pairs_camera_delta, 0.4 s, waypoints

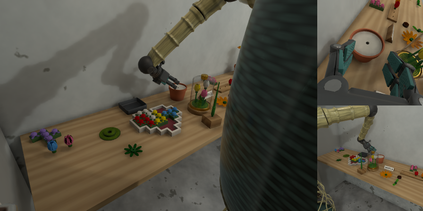R 69 -134 1096, 54 27 79, 70 37 -61, 72. Base. Camera 555, 3 -87 -49

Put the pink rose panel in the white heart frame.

position x=+72 y=-31 z=+66 rotation rx=-0.4 ry=+0.0 rz=+0.8 grip=+7 | base forward=+0 left=+0 turn_left=+0.0
